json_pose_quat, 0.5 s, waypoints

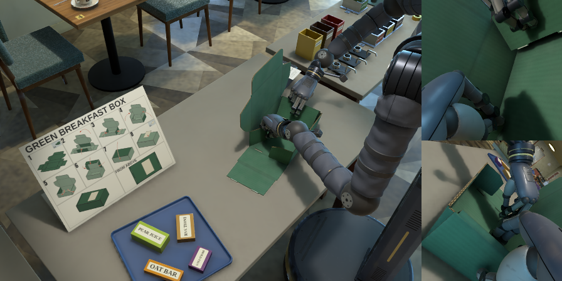R 408 -109 48, 14 26 -95, -4 96 26, 31, tips 16 25 124, 23 71 125, 6 70 124, -10 42 55, -22 40 55. L 444 59 35, 38 2 -93, -65 72 -25, 0, tips 12 -44 122, 21 -41 122, 8 -55 127, -10 -43 56, -22 -42 50. Base. Camera 37 1020 1071, 39 -57 -72, -82 -57 0
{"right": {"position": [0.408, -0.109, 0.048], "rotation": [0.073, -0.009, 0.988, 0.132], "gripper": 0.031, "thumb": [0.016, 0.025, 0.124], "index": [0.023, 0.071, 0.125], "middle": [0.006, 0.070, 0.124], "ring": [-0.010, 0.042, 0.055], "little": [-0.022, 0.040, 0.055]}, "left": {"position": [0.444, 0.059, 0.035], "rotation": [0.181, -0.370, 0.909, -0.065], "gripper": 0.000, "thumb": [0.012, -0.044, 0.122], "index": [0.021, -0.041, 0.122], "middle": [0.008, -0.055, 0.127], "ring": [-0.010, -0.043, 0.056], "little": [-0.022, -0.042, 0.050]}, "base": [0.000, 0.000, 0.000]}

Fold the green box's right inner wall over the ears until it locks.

{"right": {"position": [0.406, -0.111, 0.031], "rotation": [0.055, -0.007, 0.990, 0.132], "gripper": 0.013, "thumb": [0.016, 0.032, 0.123], "index": [0.023, 0.068, 0.124], "middle": [0.006, 0.067, 0.123], "ring": [-0.010, 0.043, 0.057], "little": [-0.022, 0.042, 0.052]}, "left": {"position": [0.445, 0.058, 0.030], "rotation": [0.170, -0.373, 0.910, -0.066], "thumb": [0.023, -0.055, 0.118], "index": [0.021, -0.039, 0.122], "middle": [0.005, -0.040, 0.118], "little": [-0.021, -0.041, 0.051]}}
